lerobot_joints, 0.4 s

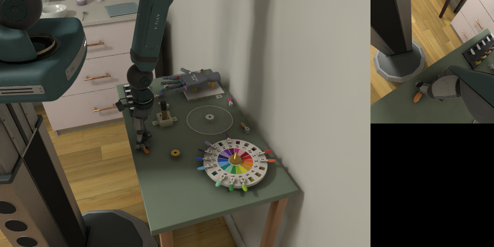R joints -27 68 130 -18 -91, 289 81 815, 29 -53 -80, -38 70 -60, 0, tips 55 44 116, 21 47 121, 5 34 82. Torso joints 824. Base. Camera 393 -664 1517, 2 77 -64, 100 -4 -2
{"j1.pos": -27.4, "j2.pos": 68.3, "j3.pos": 129.7, "j4.pos": -18.1, "j5.pos": -90.8, "grip.pos": 0, "thumb_x.pos": 54.9, "thumb_y.pos": 44.3, "thumb_z.pos": 116.4, "index_x.pos": 20.5, "index_y.pos": 46.8, "index_z.pos": 120.8, "middle_x.pos": 5.2, "middle_y.pos": 33.5, "middle_z.pos": 82.4, "t1.pos": 824.4, "forward.pos": 0.0, "left.pos": 0.0, "turn_left.pos": 0.0}

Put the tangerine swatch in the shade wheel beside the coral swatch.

{"j1.pos": -27.5, "j2.pos": 68.8, "j3.pos": 129.7, "j4.pos": -18.6, "j5.pos": -90.7, "grip.pos": 0, "thumb_x.pos": 54.9, "thumb_y.pos": 44.5, "thumb_z.pos": 116.6, "index_x.pos": 20.5, "index_y.pos": 46.6, "index_z.pos": 120.8, "middle_x.pos": 5.2, "middle_y.pos": 33.6, "middle_z.pos": 82.5, "t1.pos": 824.4, "forward.pos": 0.0, "left.pos": 0.0, "turn_left.pos": 0.0}
